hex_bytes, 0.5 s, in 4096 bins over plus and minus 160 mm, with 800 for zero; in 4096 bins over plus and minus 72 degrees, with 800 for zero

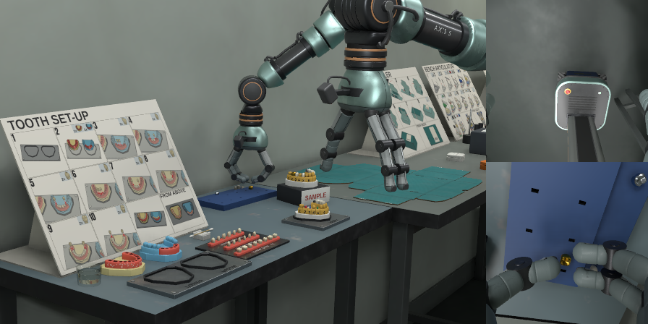R 25 441 1996, -1 100 0, -93 -1 37, 10, tips 0 -14 129, 12 13 130, -12 13 131. L 174 233 1149, 0 100 0, -56 0 83, 126, tips 0 75 145, 12 -74 147, -12 -74 147. Base. Camera 1293, 0 19 98, 100 -2 0

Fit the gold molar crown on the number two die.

7F87FF83180180081FEBA800800800800800800800800800800800800800800800000800800800800800800800800800800800800
